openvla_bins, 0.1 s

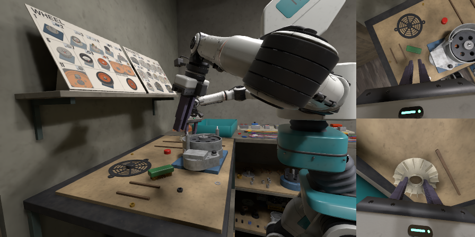R 85 131 1207, -9 93 36, -91 8 -42, 53. L 5 27 564, -26 90 33, 61 -11 79, 17. Base. Camera 1153, -3 -99 -11

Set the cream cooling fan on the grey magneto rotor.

128 116 124 128 127 128 102 128 128 128 128 128 128 34 128 128 128
